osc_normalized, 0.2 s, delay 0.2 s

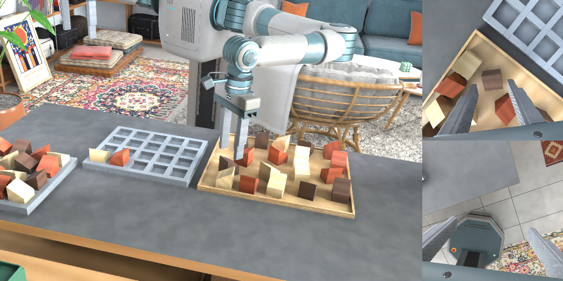R 514 -93 257, 0 0 -100, 0 -100 0, 128. L 522 561 81, 0 0 -100, -29 -96 0, 54. Base. Camera 1329 1114 620, -70 -54 -47, -64 77 7

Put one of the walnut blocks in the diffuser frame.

[0.000, 0.000, 0.000, 0.000, 0.000, 0.000, -1.00, 0.004, 0.002, -0.060, 0.000, 0.000, 0.000, 0.16, 0.000, 0.000, 0.000]
